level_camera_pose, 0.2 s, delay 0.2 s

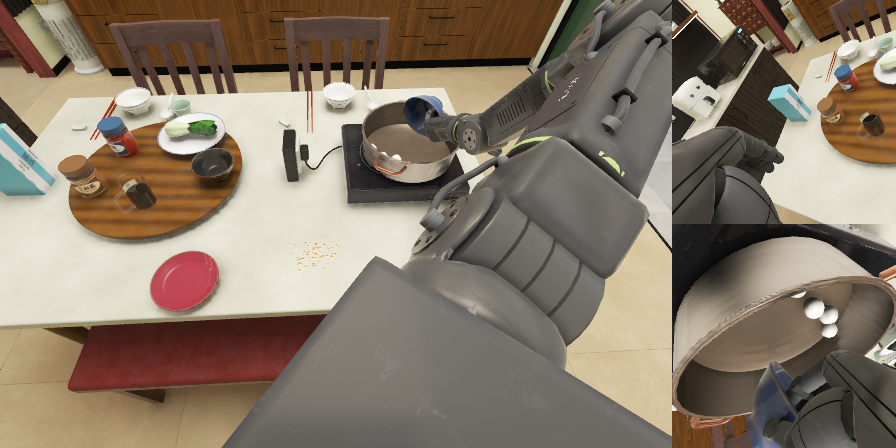R 264 482 681, 22 8 97, -74 66 11, 0, tips 16 36 103, 18 47 105, 3 40 103, -9 39 101, -22 41 91. L -407 243 245, 0 100 0, 80 0 -60, 81, tips 13 10 103, 18 -89 104, 3 -90 105, -11 -90 102, -24 -88 86. Camera 688, 0 81 59, 100 0 0
R566621420522508597426566511000t500500500i500500500m500500500r500500500l500500500 L398561311500600500580500440081t500500500i500500500m500500500r500500500l500500500

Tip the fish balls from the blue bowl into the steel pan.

R565619420518502598435575510000t496534476i497473483m501494496r501494497l501499500
